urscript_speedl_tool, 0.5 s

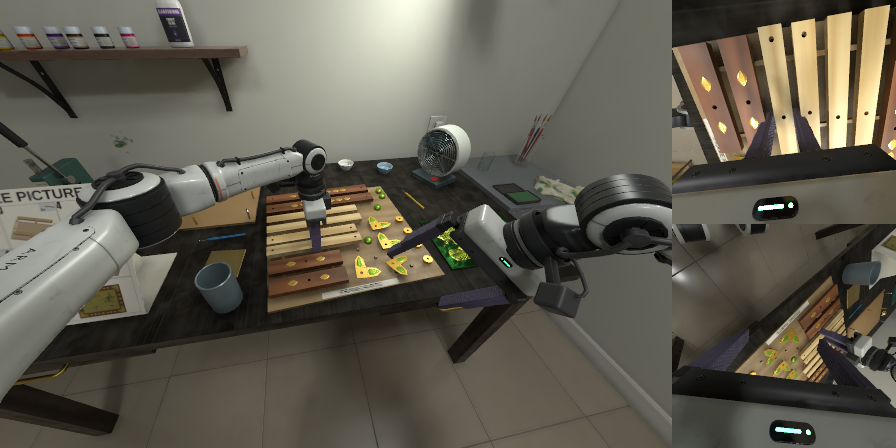R 158 347 253, -46 83 32, -71 -56 43, 128. L -59 462 454, 0 100 0, -23 0 97, 32. Base. Camera 499, 0 65 76, 100 0 0

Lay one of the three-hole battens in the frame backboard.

speedl(in_tool([0.000, 0.000, 0.000, 0.00, 0.00, 0.00]), a=5) # right
rq_move(0) # right
speedl(in_tool([0.112, -0.034, -0.109, -0.01, 0.00, 0.08]), a=5) # left
rq_move(255) # left
set_base([0.000, 0.000, 0.000])
